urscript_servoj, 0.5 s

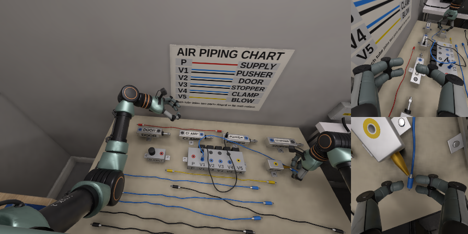R joints 8 44 87 43 -95 27, 449 -491 11, 0 0 -100, 88 -48 0, 21, tips 0 -19 129, 12 19 130, -12 19 130. L joints 29 -1 83 56 -89 27, 610 36 172, 23 -83 -50, -96 -26 0, 22, tips 0 20 129, 12 -19 131, -12 -19 131. Torso joints 716. Base. Camera 132 6 675, 66 7 -75, 10 -100 0
servoj([0.1316, 0.7608, 1.5197, 0.7583, -1.6590, 0.4629]) # right
rq_move(212) # right
set_thumb([0.000, -0.019, 0.129]) # right
set_index([0.012, 0.019, 0.130]) # right
set_middle([-0.012, 0.019, 0.130]) # right
servoj([0.5023, -0.0146, 1.4567, 0.9735, -1.5485, 0.4664]) # left
rq_move(211) # left
set_thumb([0.000, 0.020, 0.129]) # left
set_index([0.012, -0.019, 0.131]) # left
set_middle([-0.012, -0.019, 0.131]) # left
set_torso([0.716])
set_base([0.000, 0.000, 0.0000])

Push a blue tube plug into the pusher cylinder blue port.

servoj([0.1334, 0.7303, 1.4783, 0.7261, -1.6291, 0.4385]) # right
rq_move(211) # right
set_thumb([0.000, -0.021, 0.129]) # right
set_index([0.012, 0.019, 0.131]) # right
set_middle([-0.012, 0.019, 0.131]) # right
servoj([0.5043, -0.0160, 1.4530, 0.9716, -1.5479, 0.4655]) # left
set_middle([-0.012, -0.018, 0.131]) # left
set_base([0.000, 0.000, 0.0001])
